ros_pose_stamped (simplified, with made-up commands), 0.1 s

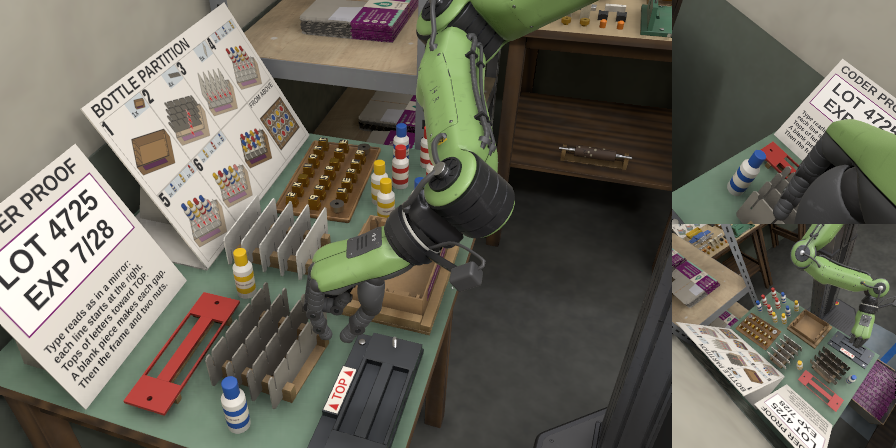R 347 -479 134, 10 -15 -98, 36 -92 18, 1, tips 15 35 124, 16 58 125, 6 44 74, -10 40 66. Base. Camera 794 -244 688, -70 -35 -62, -41 91 -5
pose: {position: {x: 0.3469, y: -0.4786, z: 0.1345}, orientation: {x: 0.978, y: 0.186, z: 0.033, w: 0.085}}
gripper: {position: 0.0010}
thumb: {thumb_x: 0.0152, thumb_y: 0.0348, thumb_z: 0.1242}
index: {index_x: 0.0160, index_y: 0.0576, index_z: 0.1249}
middle: {middle_x: 0.0061, middle_y: 0.0439, middle_z: 0.0738}
ring: {ring_x: -0.0102, ring_y: 0.0400, ring_z: 0.0660}
base: {forward: 0.0000, left: 0.0000, turn_left: 0.000}

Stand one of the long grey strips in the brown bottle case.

pose: {position: {x: 0.3410, y: -0.4992, z: 0.1275}, orientation: {x: 0.990, y: 0.105, z: 0.012, w: 0.090}}
gripper: {position: 0.0038}
thumb: {thumb_x: 0.0149, thumb_y: 0.0333, thumb_z: 0.1248}
index: {index_x: 0.0157, index_y: 0.0604, index_z: 0.1255}
middle: {middle_x: 0.0061, middle_y: 0.0438, middle_z: 0.0738}
ring: {ring_x: -0.0102, ring_y: 0.0408, ring_z: 0.0655}
